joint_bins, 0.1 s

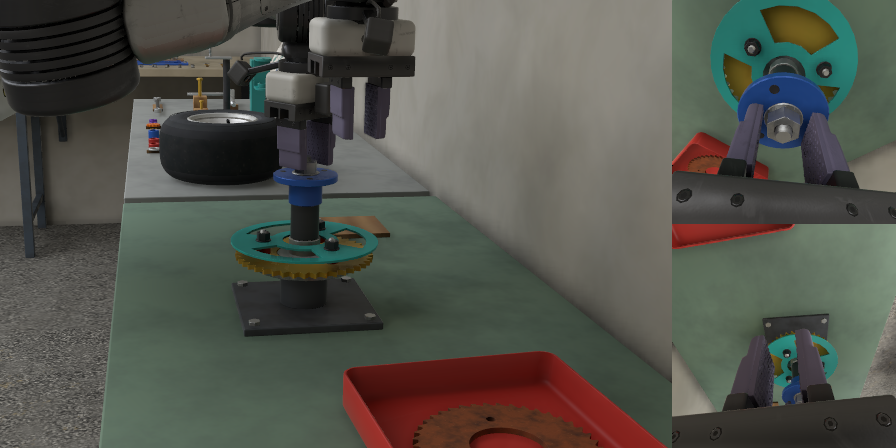R joints 82 58 -70 105 89 -104 -58, 504 -335 271, 0 0 -100, -97 -23 0, 23. L joints 90 -3 -92 84 90 -88 -138, 458 -140 200, 0 0 -100, 72 70 0, 36. Torso joints 377. Base. Camera 419 -1238 418, 7 96 -27, 100 -6 3

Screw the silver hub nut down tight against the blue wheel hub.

128 128 128 128 128 128 128 61 132 129 132 133 131 124 132 164 128 128 128 128
